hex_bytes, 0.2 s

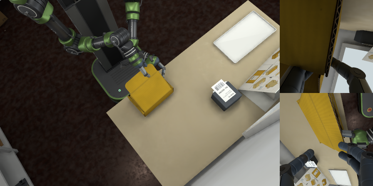R -150 1264 539, 32 94 -14, -37 26 89, 52, tips 0 -35 146, 12 34 147, -12 33 147. L -79 1425 558, 47 3 -88, 88 6 47, 0, tips 0 7 144, 12 -6 146, -12 -8 145. Base. Camera 2334, -13 94 31, 99 14 0

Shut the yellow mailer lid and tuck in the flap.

72877C8D86BC942606953800800800800800800800800800803805805800800800FFF800800800800800800800800800800800800
